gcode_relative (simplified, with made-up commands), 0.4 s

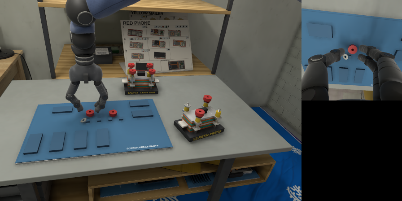R 848 43 55, 1 0 -100, -38 -92 0, 40, tips 0 -32 177, 15 31 178, -15 30 178. Base. Camera 170 296 522, 66 -54 -52, -60 -80 7

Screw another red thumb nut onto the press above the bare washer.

G91 G1 X0.6 Y0.0 Z-19.8 A0.0 B0.0 C0.0 S39.5
